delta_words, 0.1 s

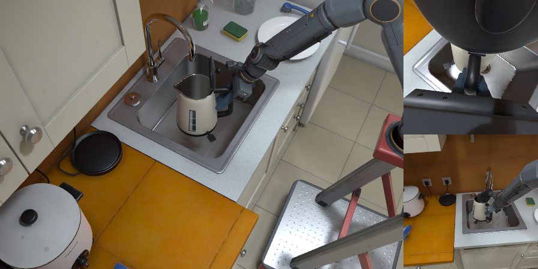R 72 1187 937, -50 87 -1, 0 1 100, 24. Camera 2189, 1 83 56, 100 -1 0

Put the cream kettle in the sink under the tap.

R left 1 down 45 away 18 tipaway 0 close 23
